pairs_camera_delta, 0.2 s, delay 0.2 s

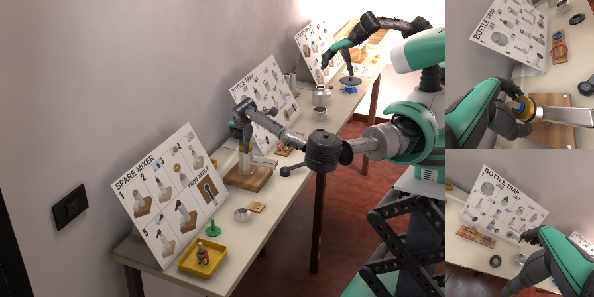R 437 -302 1939, 3 86 51, -78 -29 55, 96, tips 15 -12 123, 21 106 124, 4 106 125, -13 107 122, -28 104 102. L 81 -12 1825, 3 87 50, 9 50 -86, 54, tips 16 -13 125, 24 -83 125, 6 -82 125, -10 -42 59, -21 -39 54. Camera 1071, -3 -86 -51

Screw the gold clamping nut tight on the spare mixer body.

R: position x=+0 y=+0 z=+1 rotation rx=+0.0 ry=+0.1 rz=+0.0 | L: position x=+1 y=-1 z=+1 rotation rx=-0.6 ry=-38.4 rz=-23.1 grip=-1 thumb thumb_x=-1 thumb_y=+0 thumb_z=+0 index index_x=+0 index_y=+2 index_z=+0 middle middle_x=+0 middle_y=+1 middle_z=+0 ring ring_x=+0 ring_y=+1 ring_z=+5 little little_x=+0 little_y=+0 little_z=+4
